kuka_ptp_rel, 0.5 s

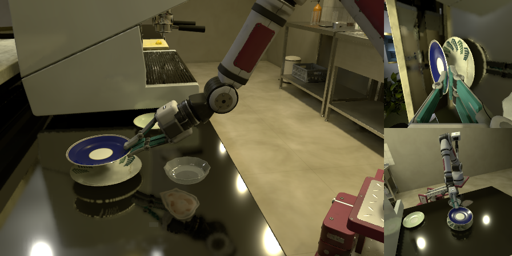R joints 90 36 16 118 -33 -31 -83, 550 -601 77, 53 -67 -52, -33 40 -86, 3. Torso joints 319. Camera 1027 -73 416, -74 -55 -38, -59 81 0

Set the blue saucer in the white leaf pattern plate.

PTP_REL {A1 -0.05, A2 0.12, A3 -0.14, A4 -0.18, A5 -0.29, A6 0.00, A7 0.24}
GRIP(0.0)
